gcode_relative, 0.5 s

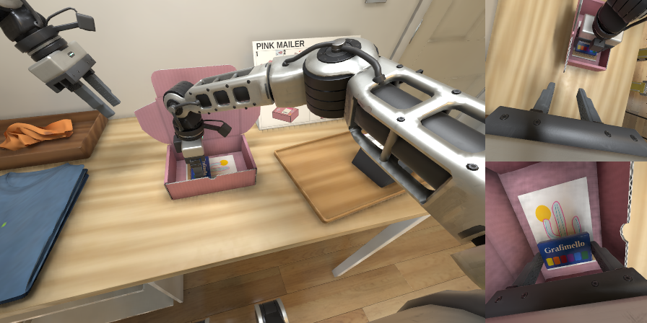R 501 26 833, 0 0 -100, -100 0 0, 89. L 568 197 1013, 0 -37 -93, -100 0 0, 43. Base. Head -13 46. Camera 119 -17 1228, 68 -15 -72, -22 -98 0

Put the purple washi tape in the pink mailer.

T1 G91 G1 X-0.1 Y0.1 Z-2.2 A0.0 B0.0 C0.4 S103.1
